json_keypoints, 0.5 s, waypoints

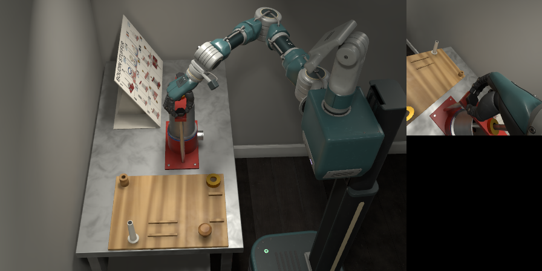R 475 -245 284, 0 0 -100, 98 21 0, 26, tips 15 26 124, 23 66 125, 6 68 125, -10 41 65, -21 39 59. Base. Camera 518 886 1428, -7 -66 -75, -99 11 0
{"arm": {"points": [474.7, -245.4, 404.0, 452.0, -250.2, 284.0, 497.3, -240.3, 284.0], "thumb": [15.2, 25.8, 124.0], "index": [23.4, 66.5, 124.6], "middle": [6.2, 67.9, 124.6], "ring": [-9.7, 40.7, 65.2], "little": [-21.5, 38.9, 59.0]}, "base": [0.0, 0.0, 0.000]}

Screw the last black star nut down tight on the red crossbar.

{"arm": {"points": [475.5, -245.2, 403.9, 461.4, -243.5, 284.0, 488.8, -246.6, 283.8], "thumb": [17.5, 51.7, 116.1], "index": [22.4, 56.6, 122.0], "middle": [5.4, 57.6, 121.0], "ring": [-9.6, 40.4, 60.1], "little": [-20.8, 39.4, 54.3]}}
